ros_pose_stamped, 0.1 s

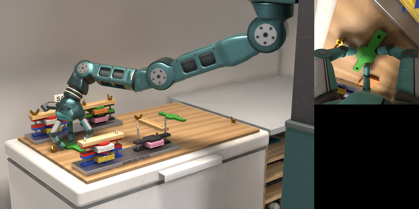R 594 335 22, 0 0 -100, -1 -100 0, 56, tips 0 -36 142, 32 18 142, -31 18 142. Base. Camera -779 1239 618, 70 -66 -27, -69 -73 -1
pose: {position: {x: 0.5938, y: 0.3347, z: 0.0216}, orientation: {x: 1.000, y: -0.006, z: 0.001, w: 0.000}}
gripper: {position: 0.0559}
thumb: {thumb_x: 0.0000, thumb_y: -0.0359, thumb_z: 0.1415}
index: {index_x: 0.0320, index_y: 0.0185, index_z: 0.1417}
middle: {middle_x: -0.0311, middle_y: 0.0180, middle_z: 0.1417}
base: {forward: 0.0000, left: 0.0000, turn_left: 0.000}

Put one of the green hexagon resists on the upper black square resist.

pose: {position: {x: 0.5940, y: 0.3349, z: 0.0177}, orientation: {x: 1.000, y: -0.006, z: 0.001, w: 0.000}}
gripper: {position: 0.0555}
index: {index_x: 0.0313, index_y: 0.0183, index_z: 0.1414}
middle: {middle_x: -0.0309, middle_y: 0.0181, middle_z: 0.1411}
base: {forward: -0.0001, left: 0.0000, turn_left: 0.000}
